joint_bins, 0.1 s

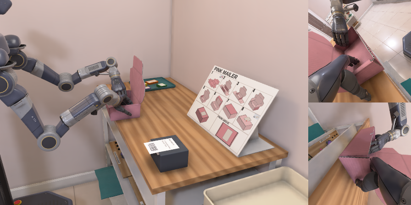R joints 0 29 -1 91 35 -77 -92, 596 -99 883, 67 -4 -74, 9 100 3, 10, tips 13 36 123, 21 61 124, 4 61 125, -13 61 122, -28 61 109. L joints 15 57 -30 55 61 -95 -78, 590 116 867, 10 2 -99, 5 100 2, 96, tips 15 12 123, 21 -106 124, 5 -106 125, -12 -107 121, -28 -104 102. Torso joints 530. Base. Camera 300 -1234 1419, 33 86 -38, 93 -36 0

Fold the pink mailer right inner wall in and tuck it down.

128 128 128 128 128 128 128 70 129 120 129 128 136 129 128 135 128 128 133 128 127 134 128 128 128 128 128 128 128 128 255 128 128 128 128 128 128 128 128 128 128 128 128 128 128 128 128 128 128 128
